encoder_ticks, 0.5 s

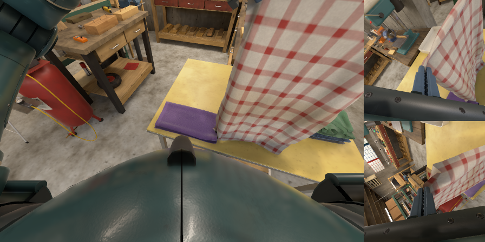R joints 113 102 -54 114 -68 86 106, 329 -426 1312, 81 27 -52, -55 5 -83, 2. L joints 102 11 -64 102 -111 67 -5, 438 -148 1279, 50 -71 -49, -76 -9 -64, 3. Torso joints 407. Base. Head 0 54. Camera 102 0 1325, 58 0 -81, 0 -100 0
3337,3212,1429,3348,1278,3022,3256,2,3207,2177,1314,3209,783,2812,1986,3,407,0,0,2048,2047,2666

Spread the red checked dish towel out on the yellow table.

3277,3203,1321,3382,1156,2902,3257,0,3167,2160,1237,3135,716,2775,1916,4,406,0,0,2048,2047,2665
